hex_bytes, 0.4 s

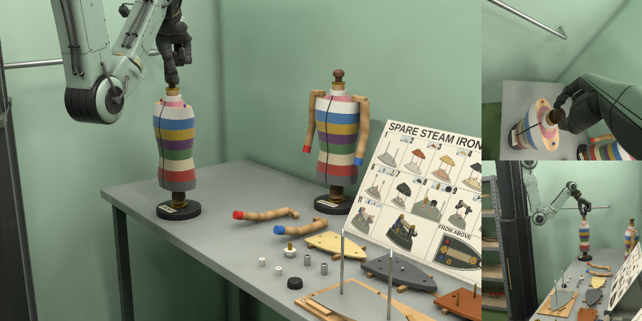R -185 223 1609, 2 100 -1, 12 0 99, 5, tips 5 38 148, 33 71 150, 8 54 85, -14 50 75. Base. Camera 598, -1 27 96, 100 2 0

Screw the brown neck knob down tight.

800800800800800800FFF8567FC7F37B0816802800800800800800800800800800
